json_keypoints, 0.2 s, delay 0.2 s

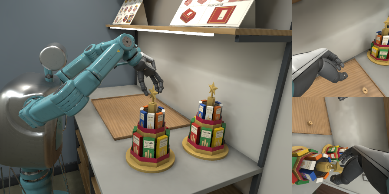R 594 -327 314, 21 -43 -88, 84 54 -6, 55, tips 15 12 124, 21 82 125, 4 82 125. L 668 31 303, 9 -34 -94, -97 -23 -1, 18, tips 16 -30 124, 21 -63 125, 4 -63 126. Base. Camera 379 -1129 568, 22 92 -32, 98 -22 3
{"right": {"points": [568.4, -276.2, 418.9, 562.5, -348.0, 315.9, 625.5, -307.0, 311.2], "thumb": [15.2, 11.6, 124.3], "index": [21.2, 81.8, 125.2], "middle": [3.6, 81.9, 125.0]}, "left": {"points": [657.8, 72.1, 414.7, 649.6, 26.3, 302.4, 687.0, 35.3, 302.6], "thumb": [15.6, -29.9, 124.4], "index": [21.1, -63.2, 125.5], "middle": [4.1, -63.4, 125.5]}, "base": [0.0, 0.0, 0.000]}

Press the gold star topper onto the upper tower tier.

{"right": {"points": [562.2, -264.2, 445.7, 556.2, -336.1, 342.7, 619.5, -294.9, 338.0], "thumb": [15.3, 11.5, 124.2], "index": [21.2, 81.9, 125.2], "middle": [2.9, 81.9, 125.0]}, "left": {"points": [657.8, 72.0, 414.6, 649.6, 26.3, 302.3, 687.0, 35.3, 302.5], "thumb": [16.1, -29.5, 124.4], "index": [21.2, -63.3, 125.1], "middle": [4.1, -64.1, 125.2]}, "base": [0.0, -0.1, 0.000]}
